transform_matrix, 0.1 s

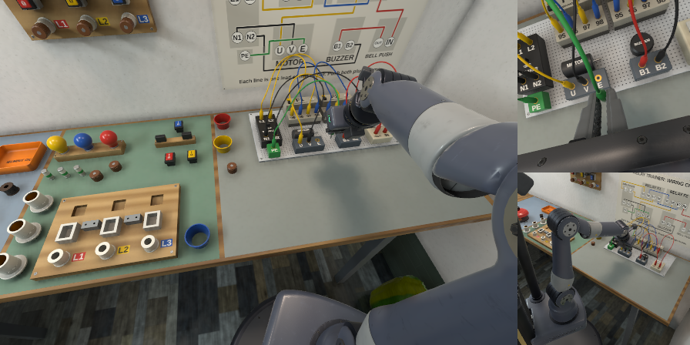R 524 151 124, 48 26 -84, 47 -88 0, 10. Base. Head 20 52. Camera 11 179 545, 58 21 -79, 34 -94 0
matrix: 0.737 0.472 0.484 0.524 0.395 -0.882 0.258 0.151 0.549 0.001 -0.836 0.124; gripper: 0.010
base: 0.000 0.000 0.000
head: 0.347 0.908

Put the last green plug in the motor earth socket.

matrix: 0.708 0.417 0.570 0.536 0.327 -0.909 0.259 0.168 0.626 0.003 -0.780 0.096; gripper: 0.000
